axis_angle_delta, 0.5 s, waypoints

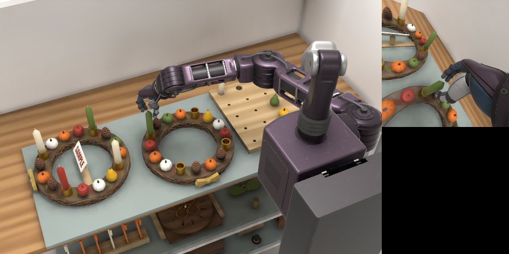R 535 217 1022, 1 0 -100, 91 42 1, 32, tips 13 17 104, 20 62 105, 6 62 105, -9 34 55, -18 33 49. Base. Camera -514 516 2074, 64 -27 -72, -40 -92 -1

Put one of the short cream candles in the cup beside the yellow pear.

position: 3.4 -9.6 2.8; rotation: -0.54 0.71 0.45 0.1; gripper: 3.4; thumb: 0.0 -0.1 0.0; index: 0.0 0.0 0.0; middle: 0.0 0.1 0.0; ring: 0.0 0.0 0.1; little: 0.0 0.0 0.0
base: 0.0 0.0 0.0
